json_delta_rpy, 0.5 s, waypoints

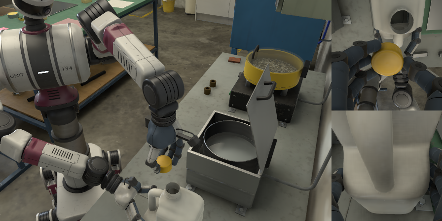R 632 281 118, 59 69 -41, 76 -65 0, 111, tips 0 -66 145, 23 64 146, 0 63 147, -23 61 147. L 619 310 329, -2 0 -100, 61 -79 -1, 43, tips 0 31 145, 23 -17 147, 0 -29 146, -23 -19 147. Camera 1118 168 892, -77 23 -60, 29 96 -1

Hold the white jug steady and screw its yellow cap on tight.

{"right": {"position": {"x": -0.4, "y": 0.3, "z": 0.2}, "rotation": {"roll": 0.0, "pitch": -0.1, "yaw": 0.1}, "grip": 0.76, "thumb": {"thumb_x": 0.0, "thumb_y": 16.5, "thumb_z": 2.3}, "index": {"index_x": 0.0, "index_y": -9.2, "index_z": 1.8}, "middle": {"middle_x": 0.0, "middle_y": -9.2, "middle_z": 1.2}, "ring": {"ring_x": 0.0, "ring_y": -9.9, "ring_z": 1.1}}, "left": {"position": {"x": 37.8, "y": 0.2, "z": -23.9}, "rotation": {"roll": -0.1, "pitch": -0.4, "yaw": 12.4}, "grip": 0.22, "thumb": {"thumb_x": 0.0, "thumb_y": -14.8, "thumb_z": -3.9}, "index": {"index_x": 0.0, "index_y": 6.9, "index_z": -2.2}, "middle": {"middle_x": 0.0, "middle_y": 6.1, "middle_z": -1.2}, "ring": {"ring_x": 0.0, "ring_y": 9.1, "ring_z": -2.7}}}
